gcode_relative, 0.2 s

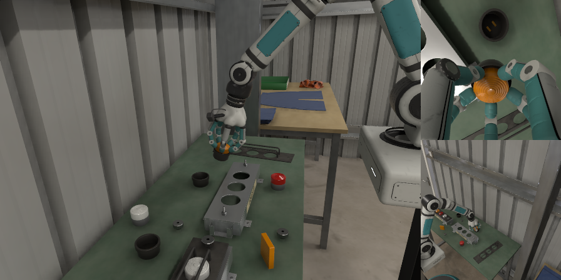R 582 -46 128, 28 -3 -96, 12 -99 6, 42, tips 0 -27 146, 27 -8 146, 17 24 146, -17 25 146, -27 -9 145. Base. Camera 338 824 490, 29 -89 -35, -95 -30 -4

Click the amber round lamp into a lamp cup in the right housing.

G91 G1 X-33.9 Y18.6 Z-5.6 A0.9 B6.0 C1.9 S26.8
